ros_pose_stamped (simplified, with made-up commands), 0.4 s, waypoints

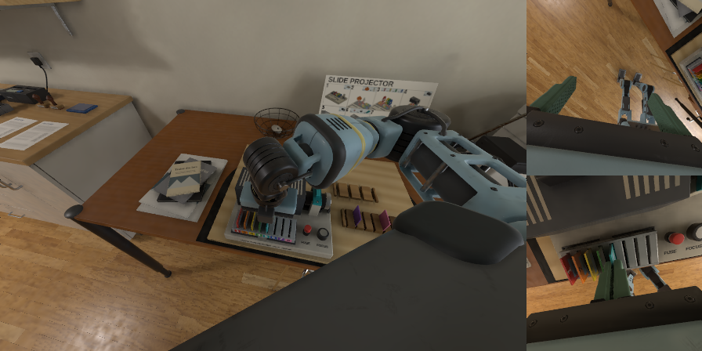R 381 -137 118, 10 -6 -99, -57 -82 -1, 2. L 397 303 401, 0 0 -100, 0 -100 0, 110. Base. Head -24 47. Camera 181 -33 520, 62 -28 -73, -41 -91 0
right_pose: {position: {x: 0.3808, y: -0.1373, z: 0.1175}, orientation: {x: 0.952, y: -0.300, z: 0.058, w: 0.013}}
right_gripper: {position: 0.0021}
left_pose: {position: {x: 0.3973, y: 0.3034, z: 0.4008}, orientation: {x: 1.000, y: 0.001, z: 0.001, w: 0.000}}
left_gripper: {position: 0.1100}
base: {forward: 0.0000, left: 0.0000, turn_left: 0.000}
head: {pan: -0.423, tilt: 0.824}

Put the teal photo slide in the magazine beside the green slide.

right_pose: {position: {x: 0.3842, y: -0.1402, z: 0.1013}, orientation: {x: 0.955, y: -0.296, z: 0.014, w: 0.000}}
right_gripper: {position: 0.0028}
left_pose: {position: {x: 0.3971, y: 0.3036, z: 0.4008}, orientation: {x: 1.000, y: 0.001, z: 0.000, w: 0.000}}
base: {forward: 0.0001, left: 0.0004, turn_left: 0.000}
